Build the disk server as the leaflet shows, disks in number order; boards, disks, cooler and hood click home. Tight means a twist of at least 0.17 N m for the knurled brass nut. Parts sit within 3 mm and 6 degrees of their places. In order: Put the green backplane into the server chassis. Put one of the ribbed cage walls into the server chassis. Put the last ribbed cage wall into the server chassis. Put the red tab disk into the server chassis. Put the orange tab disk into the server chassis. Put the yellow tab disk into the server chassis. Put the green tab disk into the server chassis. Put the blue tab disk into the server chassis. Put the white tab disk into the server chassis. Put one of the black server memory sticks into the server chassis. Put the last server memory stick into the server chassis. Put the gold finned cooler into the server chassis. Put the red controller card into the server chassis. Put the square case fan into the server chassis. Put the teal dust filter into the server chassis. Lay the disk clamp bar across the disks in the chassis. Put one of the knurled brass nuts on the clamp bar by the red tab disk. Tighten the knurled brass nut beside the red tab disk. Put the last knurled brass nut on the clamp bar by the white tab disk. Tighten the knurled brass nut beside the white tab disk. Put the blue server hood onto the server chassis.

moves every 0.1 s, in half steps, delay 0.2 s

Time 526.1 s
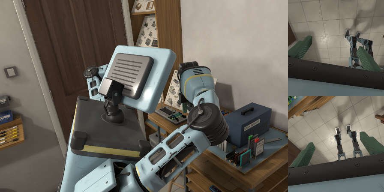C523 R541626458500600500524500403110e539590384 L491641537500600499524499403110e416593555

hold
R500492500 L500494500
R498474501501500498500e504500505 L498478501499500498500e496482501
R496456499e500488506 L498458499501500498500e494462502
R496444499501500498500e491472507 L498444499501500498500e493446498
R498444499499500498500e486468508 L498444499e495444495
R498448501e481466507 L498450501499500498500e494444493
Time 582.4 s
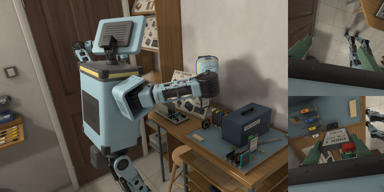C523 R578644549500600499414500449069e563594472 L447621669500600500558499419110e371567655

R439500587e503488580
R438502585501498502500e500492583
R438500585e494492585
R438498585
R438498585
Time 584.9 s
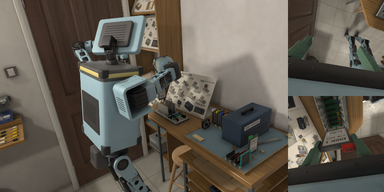C523 R519660631500600500414500448069e533600556 L447621669501600499558499419110e371567655

hold
hold
R503506503
R504512505
R502518501
R500522500
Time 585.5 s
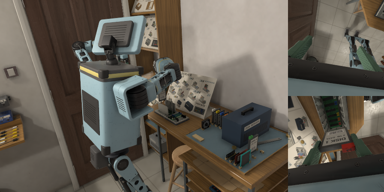C523 R519662631500600500414500448069e533602556 L447621669501600499558499419110e371567655

R500534500
R500548500
R500552500
R500546500
R498534501
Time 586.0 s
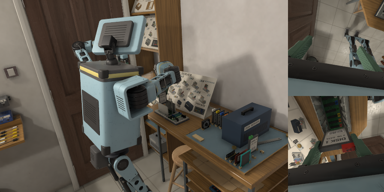C523 R520671632500600499414500448069e533607557 L447621669501600499558499419110e371567655

R498522501
R500516500
R500514500502500499500
R500518500
R500522500
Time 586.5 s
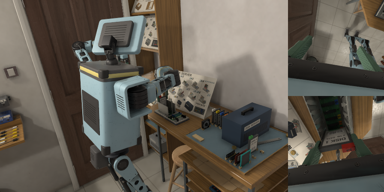C523 R520679632500600500414500448069e532611557 L447621669501600500558499419110e371567655

R501522502
hold
hold
R500512500
R500504500
R500500500
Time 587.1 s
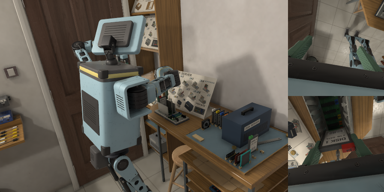C523 R520679632501600500414501448069e532612557 L447621668500600499558499419110e371567655

R500498500
hold
hold
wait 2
R500500500498500501510
hold
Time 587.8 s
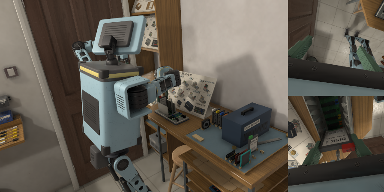C523 R520679632500600500414501448069e533611557 L447621669501600500558499419110e371567655

R500502500500500500500
R500502500
R500498500
R500478500
R500458500
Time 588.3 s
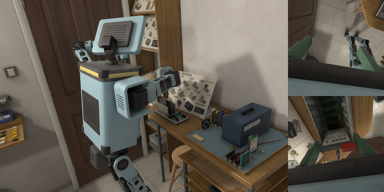C523 R520679632500600500414500448079e532611557 L447621669501600499558499419110e371567655

R500446500
R503444497
R518444483e520460482
R539448467
R558468449
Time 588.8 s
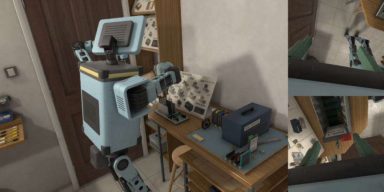C523 R520668632500600500414500449079e533605556 L447621669501600499558499419110e371567655

R573492434
R580500428
R578500429
R576500431
R578502431498500501503
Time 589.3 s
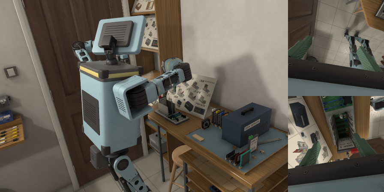C523 R536661617500600501414501449079e548599541 L447621669501600499558499419110e371567655

R580502430
R578502429
R578502429
R578500431
R578500431e519496435
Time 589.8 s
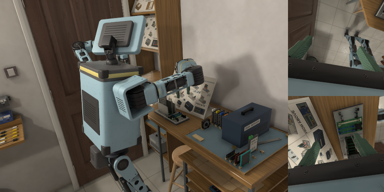C523 R560661596500600500414500448082e561600518 L447621669501600499558499419110e371567655

R578500431e515496436
R578500429e512500439
R578498431
R578502431
R578502431500502500500
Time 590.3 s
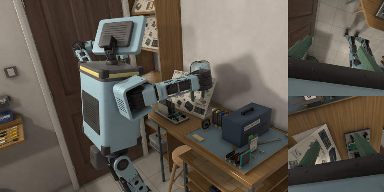C523 R581661577500600500414500448082e565600500 L447621669501600499558499419110e371567655

R578500431
R578500431
R578502431
R575502434
R563510443
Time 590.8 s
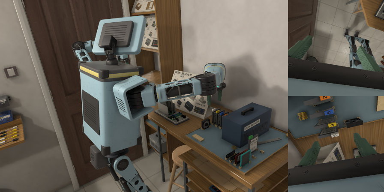C523 R601661559500600500414500449082e566601491 L447621669501600499558499419110e371567655

R548518458
R528532474
R513540488
R505528496
hold
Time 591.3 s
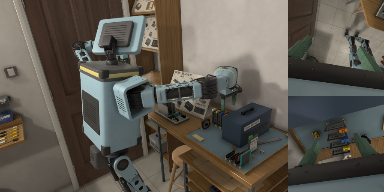C523 R616665546499600500414500449082e566604487 L447621669501600499558499419110e371567655

hold
R498500501
R498504501
R500520500
R500540500499500498500e499510502
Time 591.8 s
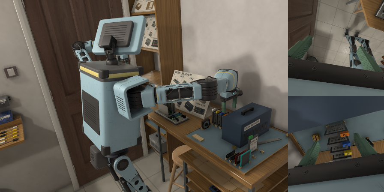C523 R616669545500600500414500449082e566606488 L447621669501600499558499419110e371567655

R500548500
R500546500
R500540500
R500524500
R500512500
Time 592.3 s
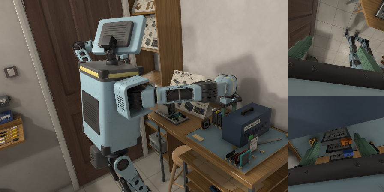C523 R616680545501600500414500449082e566609489 L447621669500600499558499419110e371567655

hold
hold
R500500500500500500460
R500500500500500500460
R500500500500500500460
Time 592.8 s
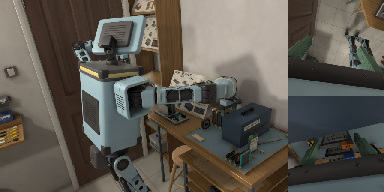C523 R616682545501600500414501449077e566611489 L447621669501600499558499419110e371567655

R500498500500500500490
R500498500500500500490
R500490500500500500490
R500480500
R500468500
R498460501
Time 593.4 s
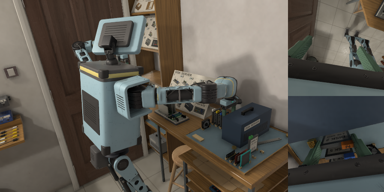C523 R616681545501600500414500449069e566610489 L447621669500600499558499419110e371567655

R500458500
R500462500
R500478500
hold
hold
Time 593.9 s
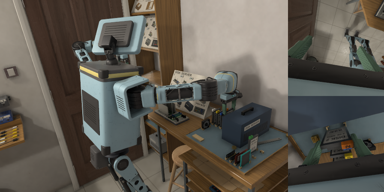C523 R616671545501600500414501449069e566606487 L447621669501600499558499419110e371567655

R500470500
R500438500
R500412500
R495406504
R475420523
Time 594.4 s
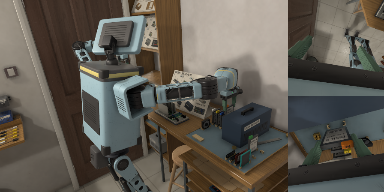C523 R616662545501600500414501449069e566601487 L447621669501600499558499419110e371567655

R452444544
R433470558e498476515
R422486565e499484519
R421494567e499490527
R421496567e499490534
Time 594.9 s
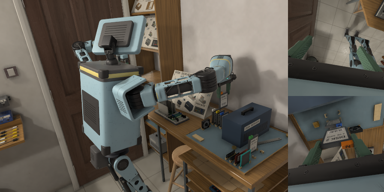C523 R605646555501600500414501449069e565594490 L447621669500600499558499419110e371567655

R422494569e496490538
R422496569e496492545
R424494569e492490548
R421496567
R421494567
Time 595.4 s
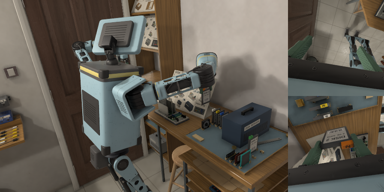C523 R585645572501600500414501449069e564592498 L447621669500600500558499419110e371567655

R421496567
R424494569501498502500
R424494569
R421496567
R421496567
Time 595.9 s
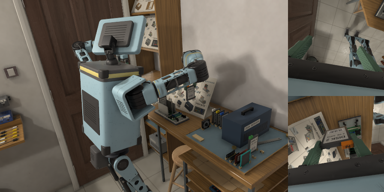C523 R562643593500600500414500449069e559590518 L447621669500600499558499419110e371567655

R421496567
R422496569e458490572
R422496569
R423496567
R426498564
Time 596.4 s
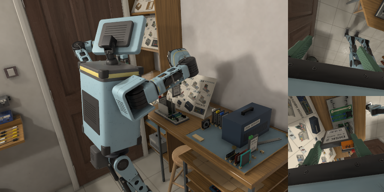C523 R540642612500600500414500449069e549588538 L447621669500600500558499419110e371567655

R433502558
R452512542
R471522524
R488530510
R497536503
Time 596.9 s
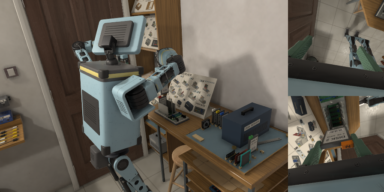C523 R523644626500600500414500449069e537591551 L447621669500600499558499419110e371567655

R500540500
R500538500
R500536500
R500534500
R500520500
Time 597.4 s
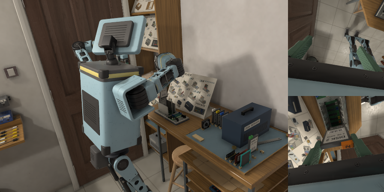C523 R522653627500600500414500448069e537595552 L447621669500600499558499419110e371567655

R500506500
hold
hold
R500506500
R501514502
R501516502499500498500
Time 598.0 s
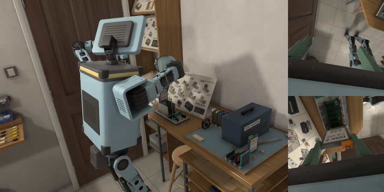C523 R522658627500600500414500448069e538598552 L447621669501600499558499419110e371567655

R500514500
R500520500
R500530500
R500542500
R500546500
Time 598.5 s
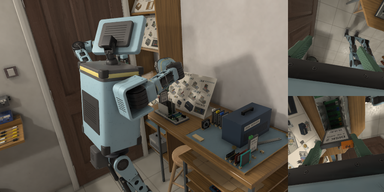C523 R522663627501600500414501448069e537600553 L447621669501600499558499419110e371567655

R498544501
R498538501
R500528500
R500520500
R500514500
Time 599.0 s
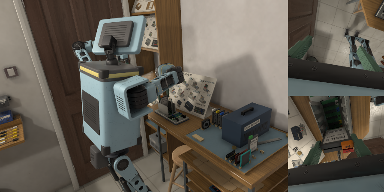C523 R522675628501600500414501448069e537607554 L447621669500600499558499419110e371567655

R499514498
R500520500
R500524500
R500524500
hold
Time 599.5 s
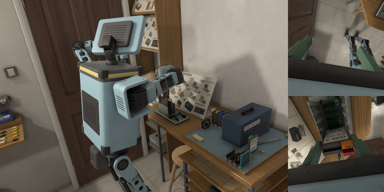C523 R522676628501600500414501449069e536608554 L447621668500600500558499419110e371567655

hold
R500514500
R500504500
R500500500
R500498500
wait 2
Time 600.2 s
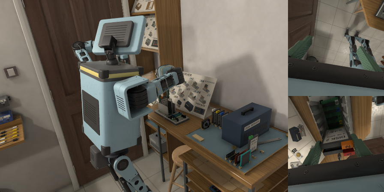C523 R522676628501600500414501449069e537608554 L447621669500600499558499419110e371567655

hold
hold
R500500500500500500511
hold
hold
hold
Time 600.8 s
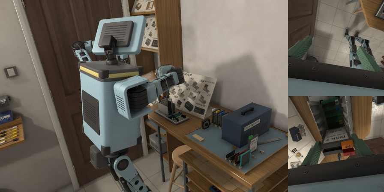C523 R522676628501600500414501449080e537607554 L447621669501600500558499419110e371567655

R499498498
R499480498
R500458500
R502446499
R509444493
R534452474
